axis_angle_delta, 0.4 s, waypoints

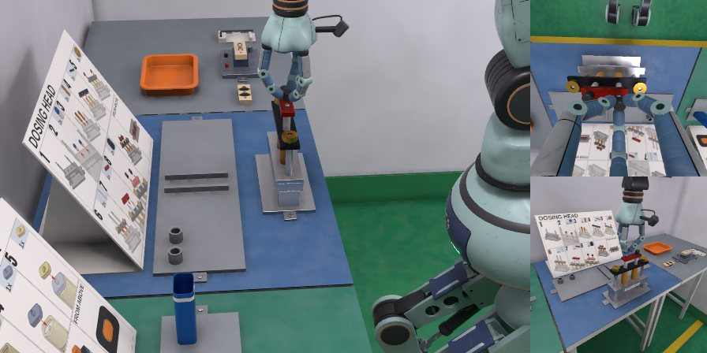R 372 -41 213, 0 0 -100, 43 90 0, 12, tips 0 -13 146, 14 7 146, -12 7 146. Camera 457 1102 811, -3 -82 -56, -100 3 1

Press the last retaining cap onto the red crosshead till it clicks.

position: 0.0 0.0 -0.5; rotation: -0.33 0.87 -0.38 0.4; gripper: 0.0; thumb: 0.0 1.0 -0.5; index: -1.4 -0.6 -0.8; middle: 1.3 -0.9 -0.8
